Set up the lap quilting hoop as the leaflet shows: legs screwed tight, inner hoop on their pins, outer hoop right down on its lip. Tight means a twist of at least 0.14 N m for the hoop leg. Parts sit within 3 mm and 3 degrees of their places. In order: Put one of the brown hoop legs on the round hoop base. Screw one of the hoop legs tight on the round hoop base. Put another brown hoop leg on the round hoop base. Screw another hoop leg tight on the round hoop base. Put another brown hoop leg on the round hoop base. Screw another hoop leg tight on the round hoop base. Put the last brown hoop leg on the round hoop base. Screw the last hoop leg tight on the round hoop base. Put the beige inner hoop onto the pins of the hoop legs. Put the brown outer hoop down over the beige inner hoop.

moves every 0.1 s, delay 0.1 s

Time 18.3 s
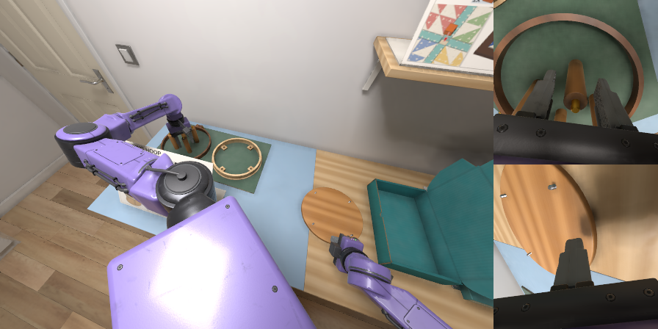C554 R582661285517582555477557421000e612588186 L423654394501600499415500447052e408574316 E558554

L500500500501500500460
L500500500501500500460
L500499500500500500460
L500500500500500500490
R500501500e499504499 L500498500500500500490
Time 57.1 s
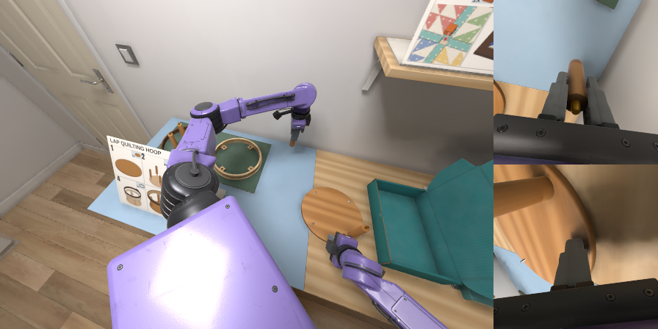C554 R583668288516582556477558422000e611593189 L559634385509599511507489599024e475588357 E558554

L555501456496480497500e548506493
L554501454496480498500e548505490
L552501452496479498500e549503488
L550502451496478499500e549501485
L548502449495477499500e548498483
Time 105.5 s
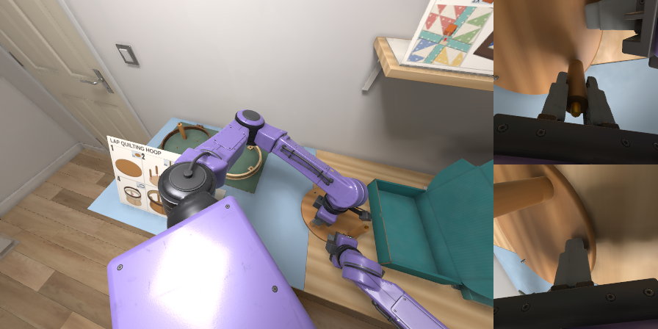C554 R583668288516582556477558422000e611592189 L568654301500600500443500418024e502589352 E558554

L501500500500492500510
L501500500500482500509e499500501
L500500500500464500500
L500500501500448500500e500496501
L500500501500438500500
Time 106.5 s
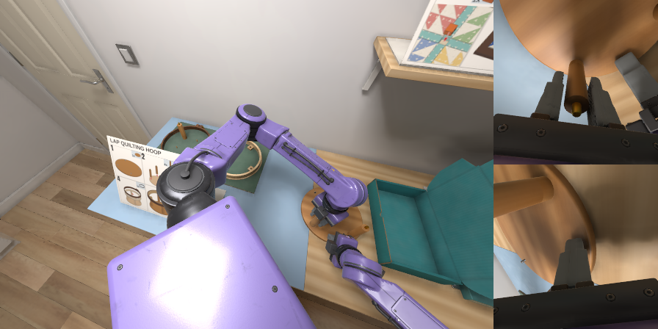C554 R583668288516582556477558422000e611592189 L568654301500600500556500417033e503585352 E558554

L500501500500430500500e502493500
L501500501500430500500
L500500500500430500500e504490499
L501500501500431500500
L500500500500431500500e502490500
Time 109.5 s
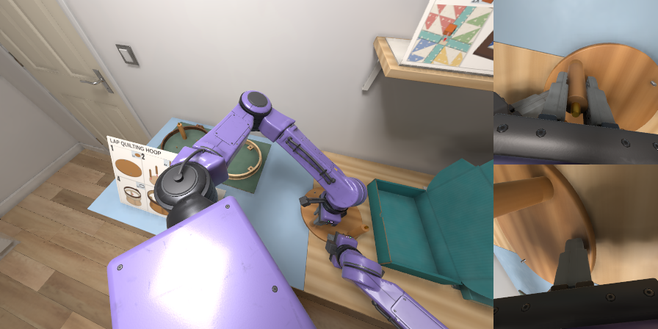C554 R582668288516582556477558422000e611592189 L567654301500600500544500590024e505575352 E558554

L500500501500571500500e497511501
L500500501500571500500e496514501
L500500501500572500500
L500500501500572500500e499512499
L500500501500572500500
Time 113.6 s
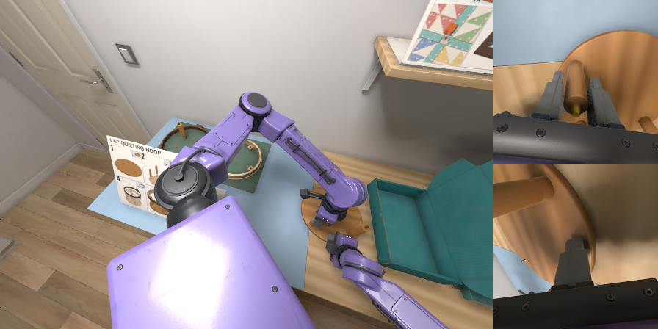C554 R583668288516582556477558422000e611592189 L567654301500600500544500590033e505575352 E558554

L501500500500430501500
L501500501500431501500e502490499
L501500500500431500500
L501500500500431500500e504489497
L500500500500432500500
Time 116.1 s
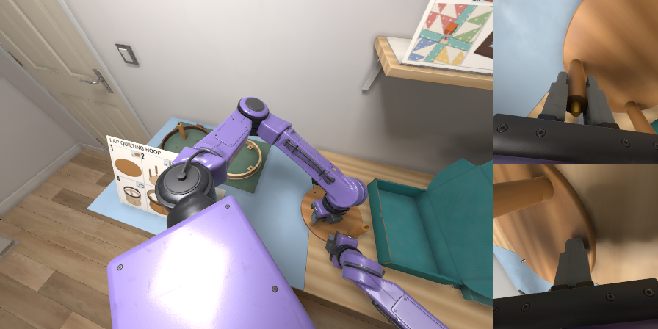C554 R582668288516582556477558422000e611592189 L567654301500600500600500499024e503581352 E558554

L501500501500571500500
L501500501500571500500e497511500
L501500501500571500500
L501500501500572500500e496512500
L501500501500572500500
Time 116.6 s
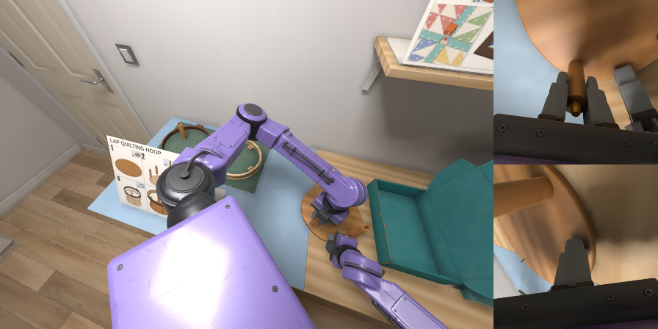C554 R582668288516582556477558422000e611592189 L568654301500600500560500420024e503585352 E558554

L501500501500572499500e497510499
L501500501500572499500e497510499
L501500500500568500500
L500500501500549500500e498508499
L500500501500528500500
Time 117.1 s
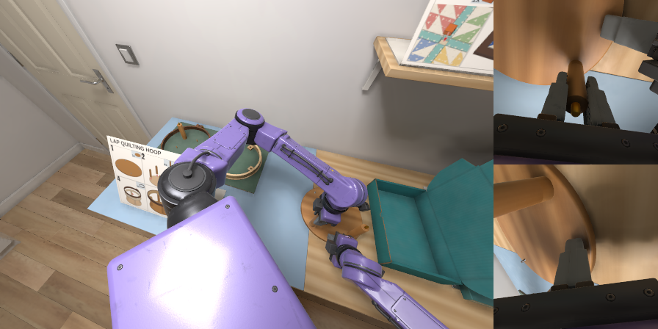C554 R582668289516582556477558422000e611592189 L568654301500600500464500407025e502589352 E558554

hold
hold
hold
hold
L501500500500501500511
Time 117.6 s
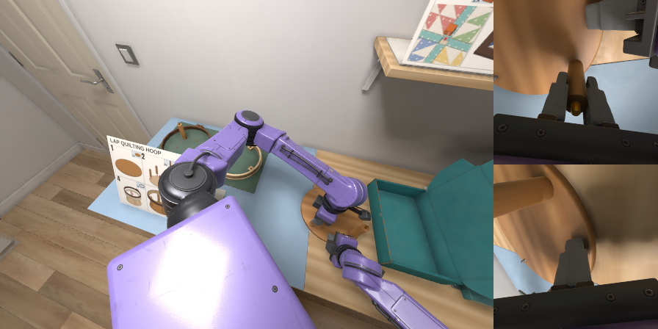C554 R582668289516582556477558422000e611592189 L567654301500600500443500418024e501590352 E558554

hold
hold
hold
L501496500500499500500
L501488500500497500500
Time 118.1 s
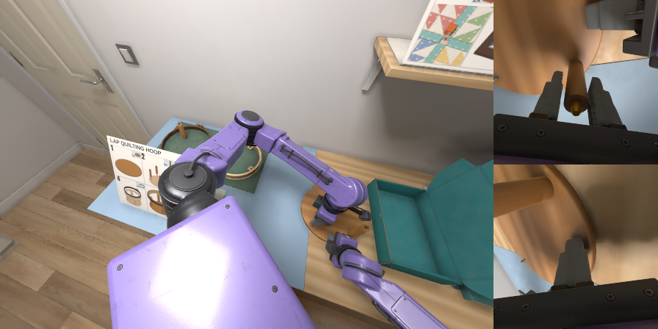C554 R582668288516582556477558422000e611592189 L568654301500600500443500418035e501590352 E558554

L500475501500494500500
L500460501500490500500e500478504
L496454511501486498517e490474508
L489458526502482494500e470477514
L481469542503480491500e451483517
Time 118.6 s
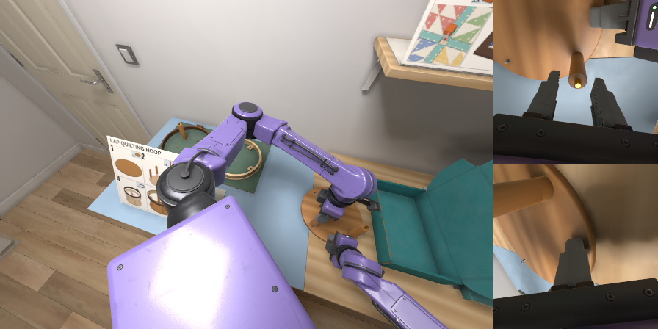C554 R582668289516581556476558422000e611592190 L566640304503600501456502410052e498582355 E558554

L475480553504479489500e436488517
L471487559505478488500e429493512
L468490561506478488500e423494507
L464492561506479489500e424494499
L460493560506480491500e422493493
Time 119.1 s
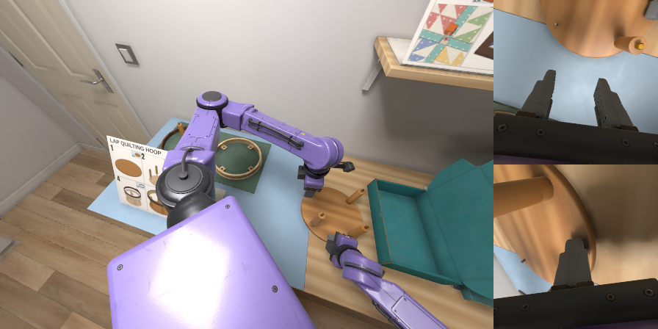C554 R582668288516582556477558422000e611592189 L555633325517598510483513402052e475579359 E558554

L456494558506480493500
L453495556506480494500
L450496554505480496500
L448497552505481497500
L446498550505481498500
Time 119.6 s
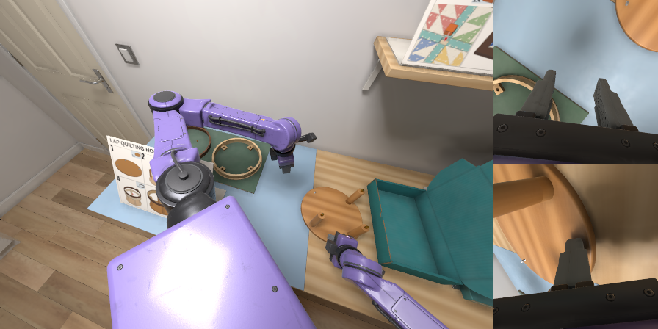C554 R583668288516582556477558422000e611592189 L534631350522594525516521404052e439575350 E558554

L445498548505482499500
L443499546504482500500e452491462
L442499545504482500500
L441499544503481501500
L439499543503481500500
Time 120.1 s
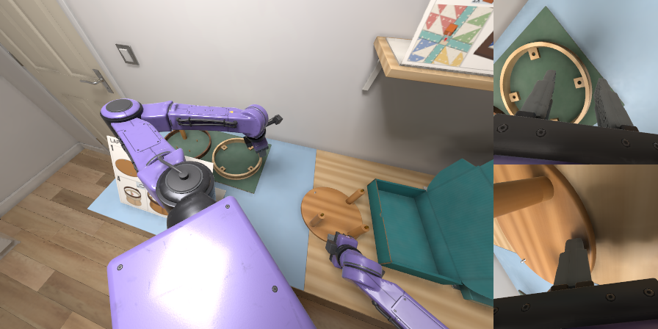C554 R583668288516582556477558422000e611592189 L510630369515592535540527412052e419572334 E558554

L438500540502480500500
L436500538501479500500
L436500535500479500500
L434501532498478500500
L433501529497478499500
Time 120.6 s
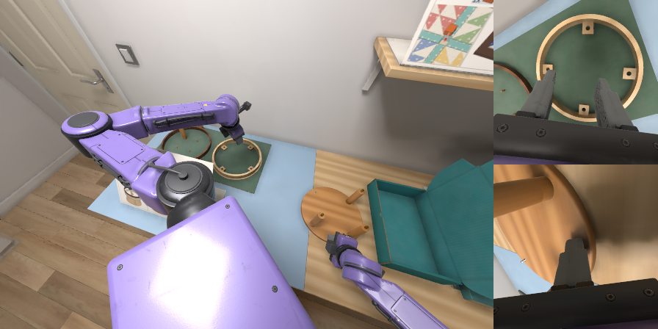C554 R583668288516582556477558422000e611592189 L486630383506592539562527426052e411571321 E558554

L432502526496477499500
L432502525495477499500
L432503525494477498500
L434504527492477498500
L435506529491477497500
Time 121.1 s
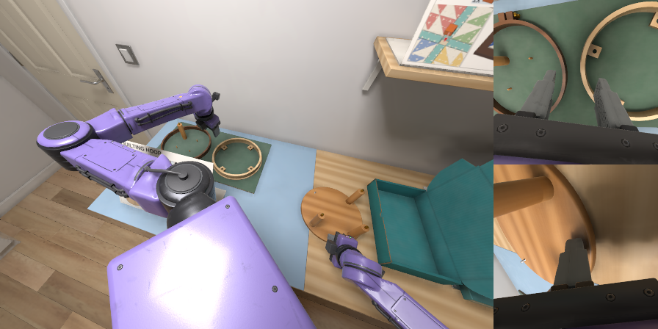C554 R582668288516582556477558422000e611592189 L457631393497595532583521448052e406570311 E558554

L437507531490477497500
L438507533490477496500
L440507535489478496500
L442508536489478495500
L446508536489479495500
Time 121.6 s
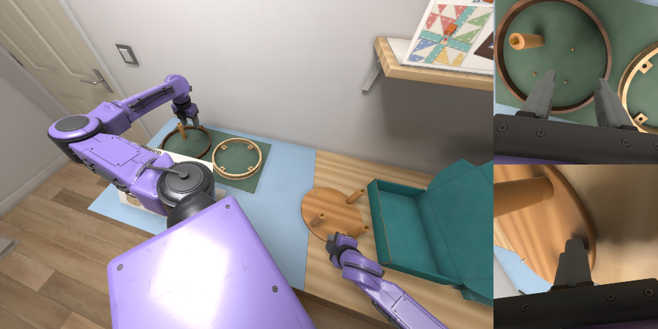C554 R582668288516582556477558422000e611592189 L428635408495599514597508479052e410570319 E558554

L451508535489481495500
L460506530491484496500
L470505523493488497500
L481503514496492499500
L491501507498496500500
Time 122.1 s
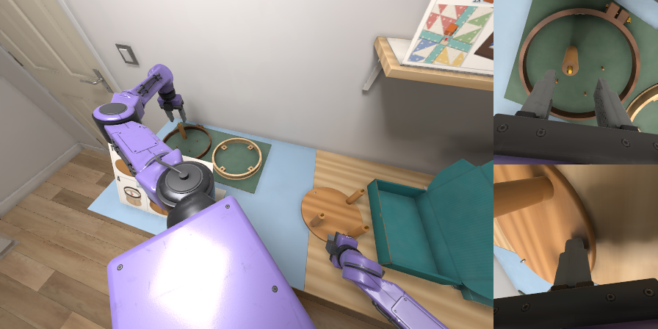C554 R583668288516582555477558422000e611592189 L411637418500600500600500500052e421573335 E558554

hold
hold
hold
hold
hold
L501506500
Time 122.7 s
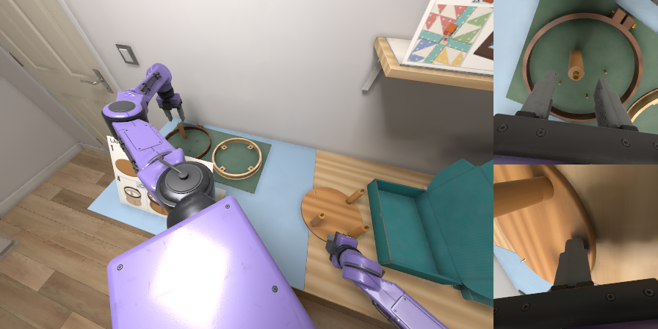C554 R583668288516582556477558422000e611592189 L411637419500600500600500502052e422573337 E558554

L501513500
L501523501
L501530501
L501533501
L500531500
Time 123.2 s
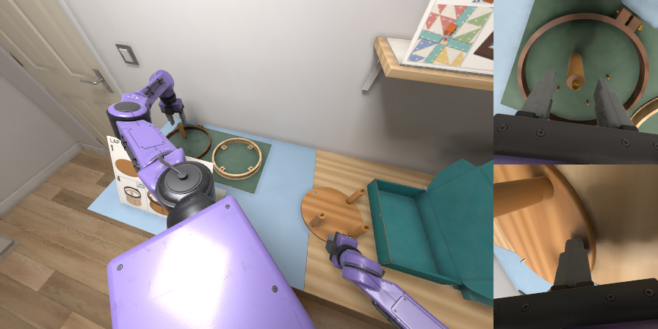C554 R582668288516582556477558422000e611592189 L411647419500600500600500502052e424575338 E558554

L501526500
L501519500
L501512500
hold
hold
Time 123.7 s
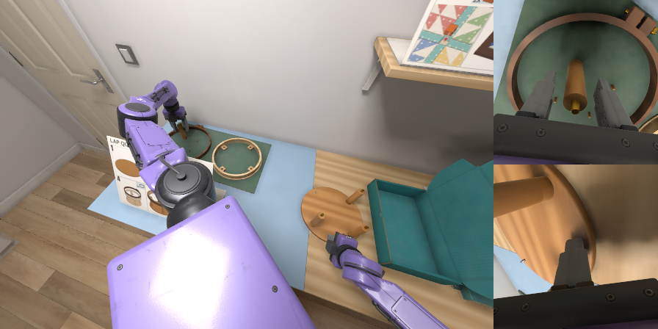C554 R582668288516582556477558422000e611592189 L411655420500600500600500501052e426577340 E558554

L500500500501500500460
L501500500500500500460
L501499500500500500466
hold
L501498500
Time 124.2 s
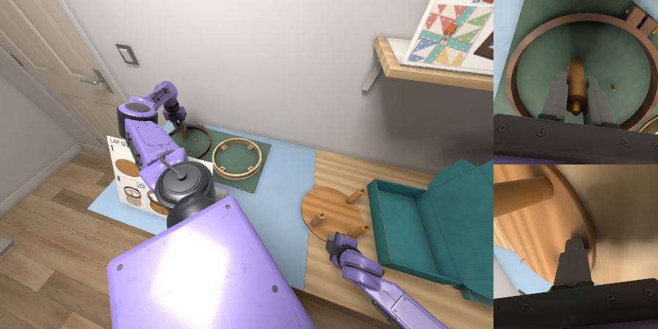C554 R583668288516582556477558422000e611592189 L411655420500600500600500501024e426577340 E558554

L500492500500498500500
L501484499500495500500
L506473499502490500500
L512467498505486500500
L523472497509484500500
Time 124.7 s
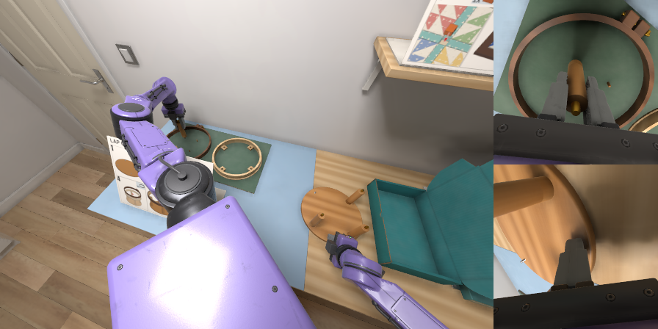C554 R583668288516582556477558422000e611592189 L412649419500600501600500508024e424575338 E558554

L532482496513483500500
L540491495516482499500
L544495495518482499500
L546496493518482498500
L548496491517482497500e488490480
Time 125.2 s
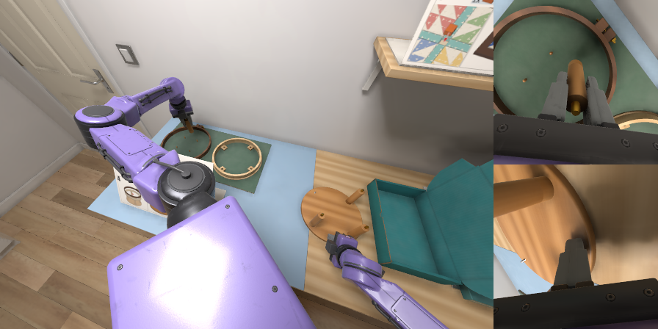C554 R583668289516582556477558422000e611592189 L425643418497598521594496533024e414570327 E558554

L552497489515481495500e492493486
L556497487514480494500e496493492
L559497484511480492500
L562497481509479490500
L565497478507479487500
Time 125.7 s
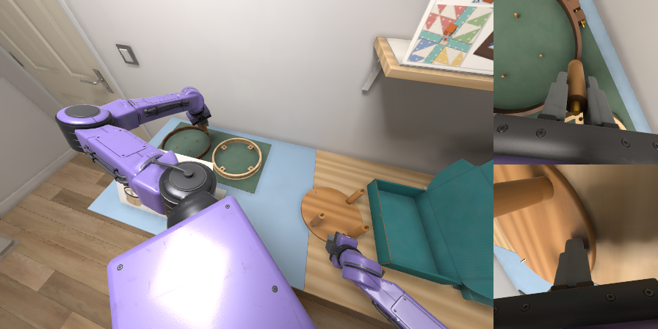C554 R583668288516582556477558422000e611592189 L447641413494591540581481555024e411566321 E558554

L566498476505480486500
L567498474503480484500
L567498473501481483500
L567498472500481483500
L567499472498481483500
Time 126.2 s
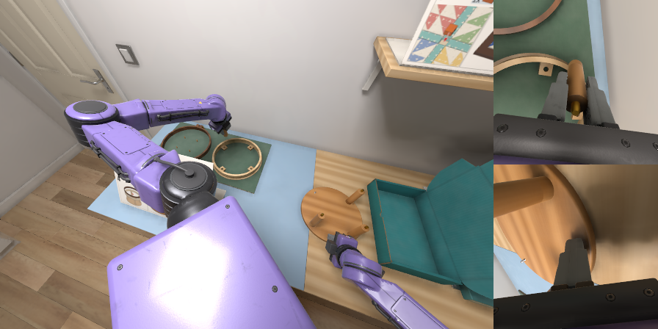C554 R583668288516582556477558422000e611592189 L474640403501589545556462574024e414566325 E558554

L567498471497482483500
L567498471496482483500
L567498469495482483500
L567499469494482484500
L566498468493482484500
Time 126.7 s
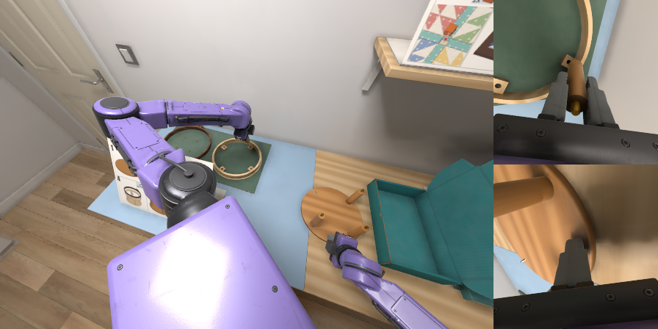C554 R583668288516582556477558422000e611592189 L502640392511590543525456586024e420569335 E558554

L566498468493482484500
L566498467492482485500
L565498466491482485500
L564498464489482487500
L562498462489481489500
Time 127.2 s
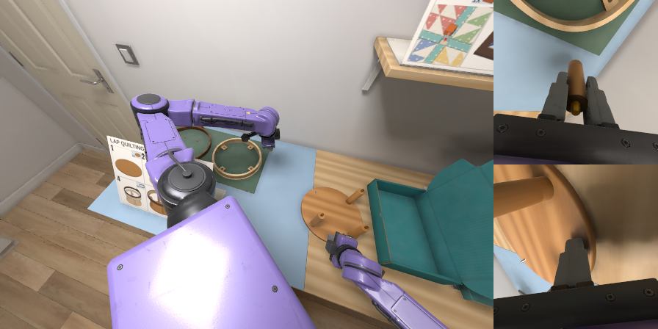C554 R582668288516582556477558422000e611592189 L532639377521591537489465593024e438575349 E558554

L559499460488480492500
L557499458488479495500e560513519
L553499457487479498500e561511516
L550500456486480500500e563509511
L546499456486480502500e563507506
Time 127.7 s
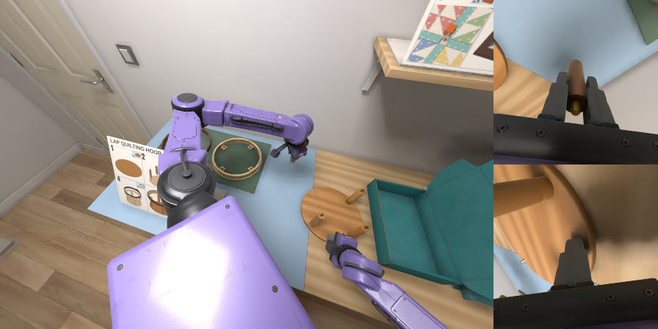C554 R582668288516582556477558422000e611592189 L555638361518595526460483590024e462579358 E558554

L543498456486480504500
L539499456485480505500
L536499458485481506500
L532499461486483506500
L528499465488485507500e544499491
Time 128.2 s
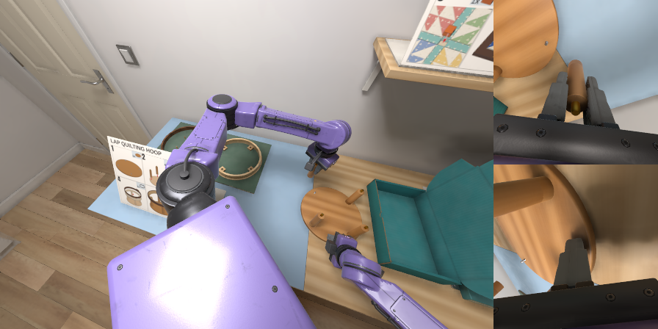C554 R582668288516582556477558422000e611593189 L571639343506599509437497577024e486580357 E558554

L522498473491488506500
L515499480493492504500
L509499489496495502500
hold
hold
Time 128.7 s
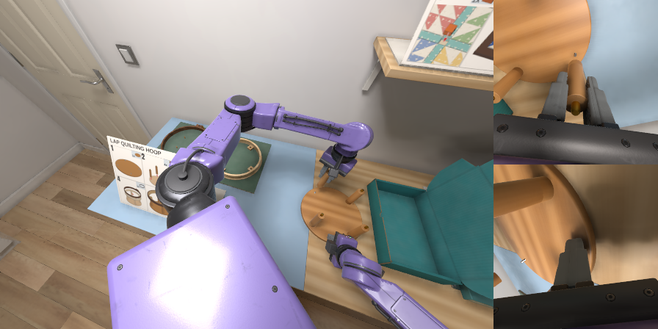C554 R582668288516582556477558422000e611592189 L577638335500600500428500570024e496579355 E558554

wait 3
L501501500
hold
hold
L501507500
L501513500
L500522500500500501500
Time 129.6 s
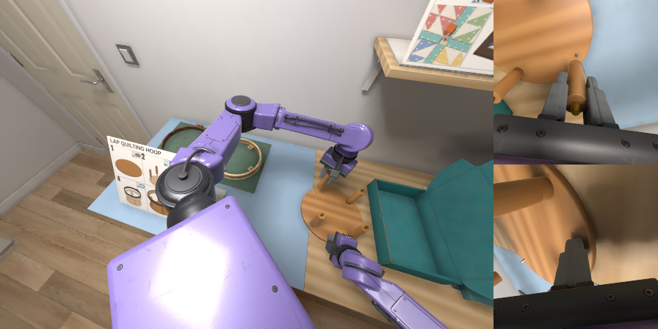C554 R582668288516582556477558422000e611592189 L578639335500600500428500569024e496580355 E558554

L500527500e502514498
L500527500
L500524500
L500519500
L500516500
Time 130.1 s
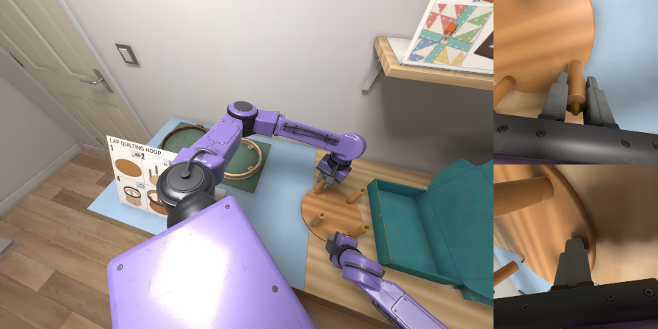C554 R582668288516582556477558422000e611592189 L578649335499600500428500569024e497584354 E558554

L500515500
L500513500500504500500
L501509501500523500500e499507499
L501504500500545500500e498508499
L501504501500562500500e500511498
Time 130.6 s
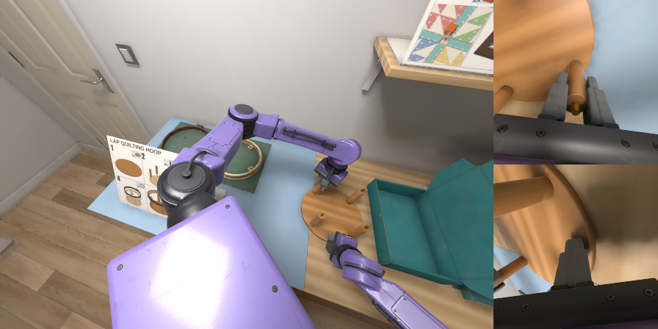C554 R583668289516581556477558422000e611592189 L578653335500600500438500578024e497586354 E558554

L501504501500570500500e499512498
L501504501500572500500e499511498
L501504501500573500500e499510498
L501504500500573500500e499510498
L501504500500573500500e499510498
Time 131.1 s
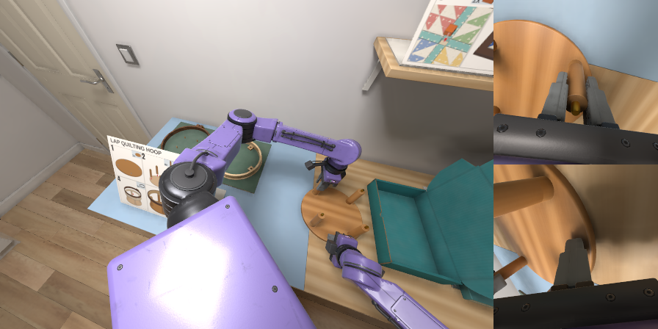C554 R583668289516581556477558422000e611593190 L578653336500600500530500595024e497590354 E558554

L501504500500573500500e499510498
L501504500500573500500e498510498
L501504500500574500500e498510498
L501504500500574500500e498510498
L501504500500573500500e498509498
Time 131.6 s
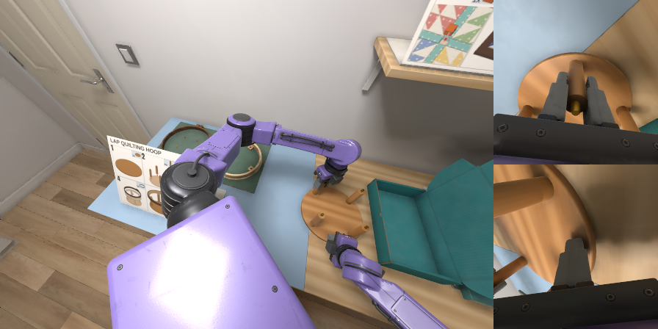C554 R583668289516581556477558422000e611592189 L578653336500600500598500522024e496593353 E558554

L501504500500573500500e498511497
L501504500500573500500e498510497
L501504500500573500500e498510497
L501504500500573500500e498508498
L500504500500573500500e498508498
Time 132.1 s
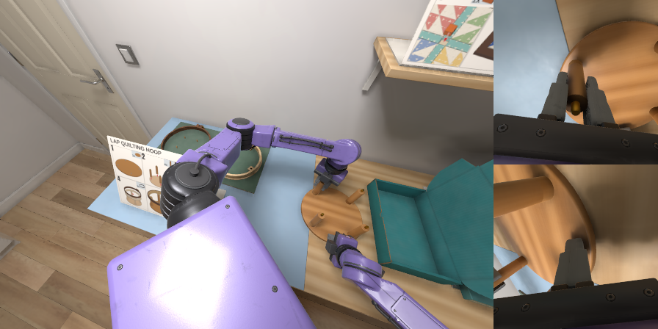C554 R583668289516581556477558422000e611592189 L578654336500600500569500427024e496597352 E558554

L500504500500574500500e498510497
L500504500500570500500e498510497
L500504500500550500500
L500504500500528500500
hold
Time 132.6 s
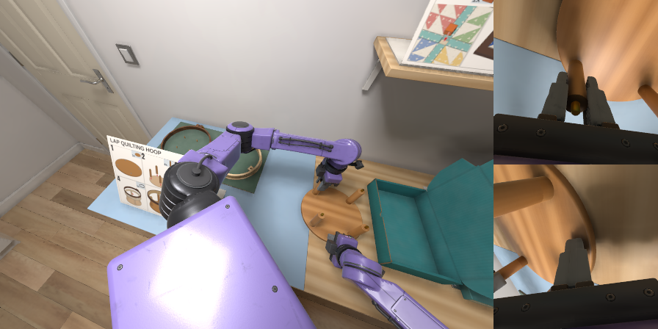C554 R583668289516581556477558422000e611592189 L578653335500600500485500401024e495600351 E558554

hold
hold
hold
L500504501500493500510
L500504501500482500509
L501502501500463500500e499498501
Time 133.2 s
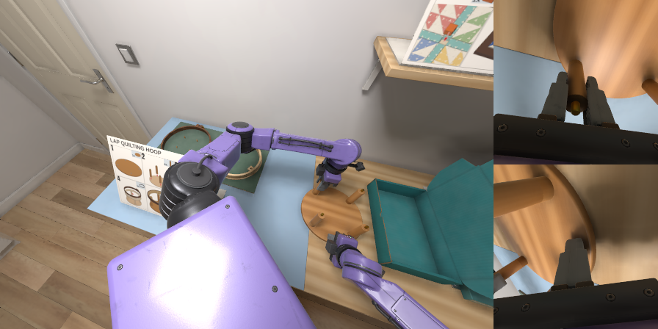C554 R583668289516581556477558422000e611592189 L578654335500600500481500402033e495600351 E558554

L501499501500447499500
L501500500500436500500e500494502
L501500500500431500500
L501500500500429500500e501493502
L501500500500429500500
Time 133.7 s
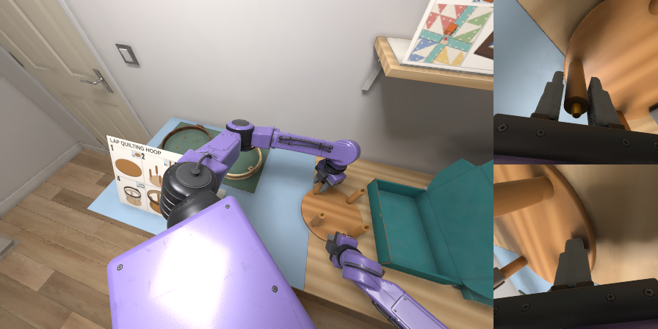C554 R583668288516582556477558422000e611592189 L578654335500600500559500419033e495597352 E558554

L500500500500429500500e501493502
L500501500500429500500
L500501500500428500500e502495501
L501500501500428500500
L501500501499428500500e502494501
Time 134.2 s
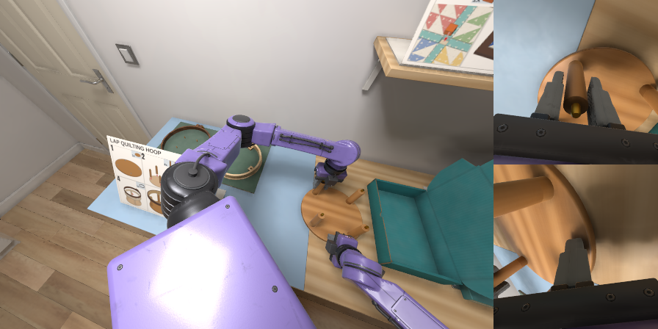C554 R582668288516582556477558422000e611592189 L578654335500600501600500508033e496594353 E558554

L501500500499429500500
L500501500499429500500e502494501
L501500500500429500500
L500500500500428501500e502493501
L501500500500428500500
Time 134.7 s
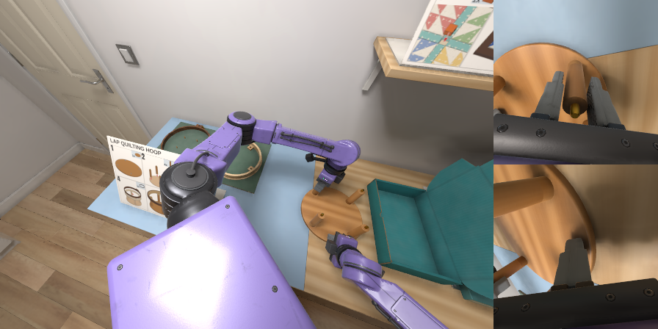C554 R583668288516582556477558422000e611592189 L578654336500600500545500589033e496591353 E558554

L500501500499429500500e502494501
L501500500500429500500
L500500500499429500500e502493501
L501500500500428500500
L500501500500428500500e501493501
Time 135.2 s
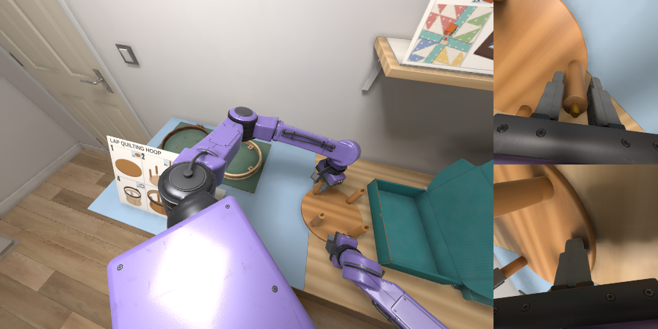C554 R582668288516582556477558422000e611592189 L578654335500600500447500585033e497587354 E558554

L501500500500429500500
L500501500499429500500e501493501
L501500501499431500500
L501500500500439500500e499494501
L501500500500454500467
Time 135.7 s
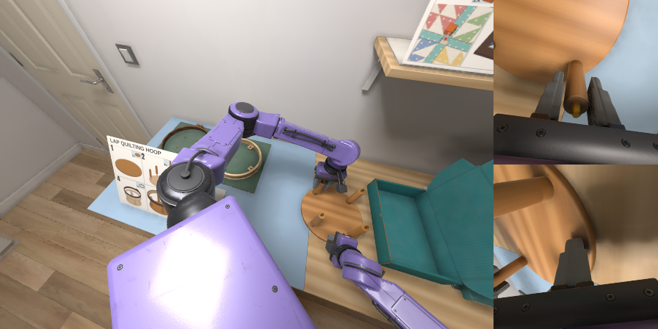C554 R582668288516582556477558422000e611592189 L578654335500600499400500510033e497584354 E558554

L501500500500482500500
L500500500500509500500
L501500500500536500500e498505500
L501500500500553500500
L501500500500563500500e499510499
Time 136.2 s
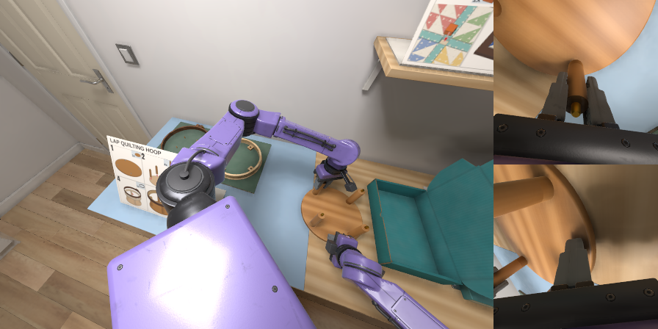C554 R582668288516582556477558422000e611592189 L578654335500600500401500489024e497583354 E558554

L500501500500566500500
L500500500500567500500e497511499
L500500500500568500500
L500500500500568500500e498508499
L500500501500568500500
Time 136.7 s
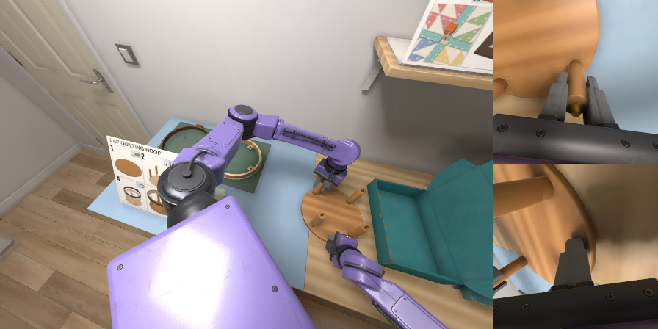C554 R582668288516582556477558422000e611592189 L578654335500600500431500573024e497587354 E558554

L500500501500568500500e500510498
L500500501500568500500
L500500501500568500500e498511498
L500500501500568500500
L500500501500568500500
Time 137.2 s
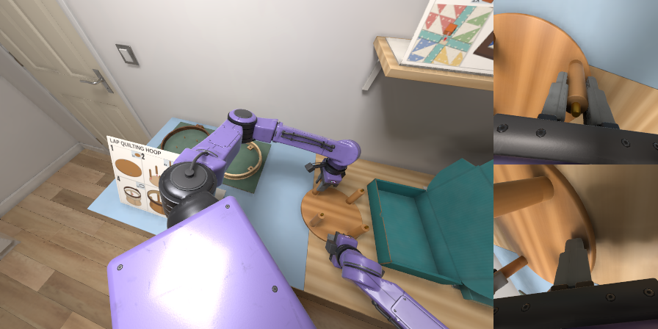C554 R582668289516582556477558422000e611592189 L578654335499600500531500595024e496591353 E558554

L500500501500568500500e498507499
L501500501500568500500
L501500501500568500500e498510498
L501500501500568499500
L501500501500567500500e497509498
